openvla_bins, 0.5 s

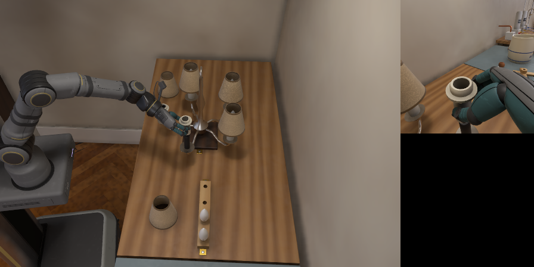R -52 -27 1265, 71 25 66, 31 72 -62, 23, tips 13 20 104, 18 55 105, 3 56 105. Base. Camera 1165, 1 -65 -76

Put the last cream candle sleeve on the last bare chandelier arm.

129 135 140 122 120 135 26 128 128 128 128 128 128 128 128 128 128 128 128
